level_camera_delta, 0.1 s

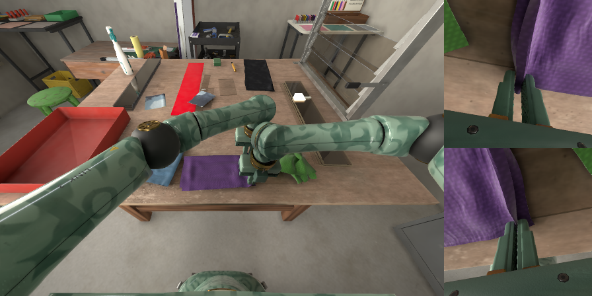R 100 466 246, -7 100 3, 100 7 0, 2. L 98 466 357, -4 100 -1, -100 -4 1, 10. Base. Head 0 50. Camera 496, 0 77 64, 100 0 0

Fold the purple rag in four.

R498487500500500500498 L497487500500500500495 B500500500
